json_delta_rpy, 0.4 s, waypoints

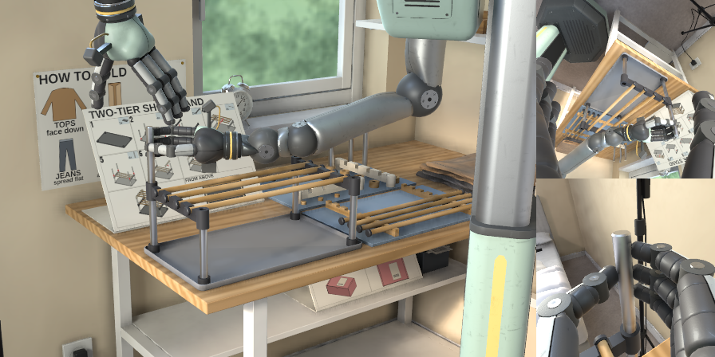R 594 17 242, 93 38 2, 38 -93 0, 9, tips 0 -15 144, 23 13 146, 0 12 147, -23 12 146. L 459 363 404, -4 -26 -96, 99 -14 0, 126, tips 0 76 145, 23 -74 147, 0 -74 147, -23 -74 147. Base. Camera -114 1518 666, 28 -92 -29, -96 -29 1

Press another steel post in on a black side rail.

{"right": {"position": {"x": -1.9, "y": -0.6, "z": -4.0}, "rotation": {"roll": -0.3, "pitch": 0.7, "yaw": 0.0}, "grip": 0.08, "thumb": {"thumb_x": 0.0, "thumb_y": -1.0, "thumb_z": 0.0}, "index": {"index_x": 0.0, "index_y": 1.1, "index_z": 0.1}, "middle": {"middle_x": 0.0, "middle_y": 1.1, "middle_z": 0.1}, "ring": {"ring_x": 0.0, "ring_y": 1.2, "ring_z": 0.1}}, "left": {"position": {"x": 1.0, "y": -0.8, "z": 0.1}, "rotation": {"roll": 0.1, "pitch": 0.1, "yaw": 0.0}}, "base": {"forward": -0.3, "left": 0.6, "turn_left": 0.0}}
